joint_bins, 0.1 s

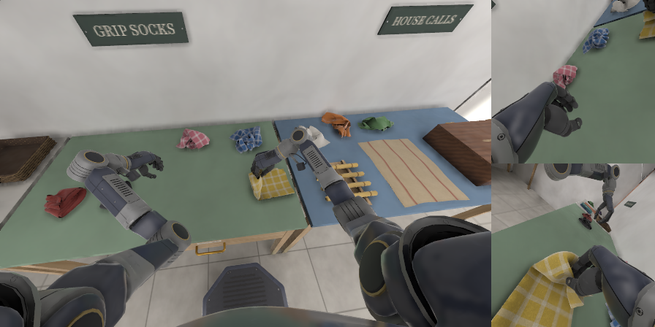R joints 35 44 -53 64 82 -87 -83, 502 -117 887, -2 21 -98, -7 98 21, 0, tips 15 38 124, 18 55 125, 3 53 125, -13 48 122, -27 49 110. L joints -3 34 42 90 16 -96 -61, 532 307 944, 8 -4 -100, -88 47 -9, 21, tips 15 -29 124, 21 -65 125, 4 -65 125, -13 -65 122, -27 -67 109. Torso joints 639. Base. Camera 109 -9 1493, 61 -7 -79, -12 -99 0

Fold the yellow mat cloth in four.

131 128 131 121 132 124 118 0 128 128 128 128 128 128 128 128 128 128 128 128 128 128 128 128 128 128 128 128 128 128 56 128 128 128 128 128 128 128 128 128 128 128 128 128 128 128 128 128 128 128
